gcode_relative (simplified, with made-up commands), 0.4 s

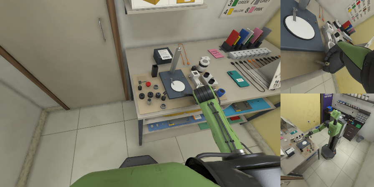R 440 -393 25, -9 -22 -97, 81 -58 5, 20, tips 15 29 125, 23 64 125, 7 64 126, -10 41 66. Base. Camera 122 -8 604, 57 -6 -82, -11 -99 0

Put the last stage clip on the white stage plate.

G91 G1 X0.0 Y-1.0 Z-0.1 A0.0 B0.0 C0.0 S13.2
M100 (thumb) -0.2 7.0 0.0
M100 (index) 0.0 -5.0 0.0
M100 (middle) 0.0 -6.1 0.0
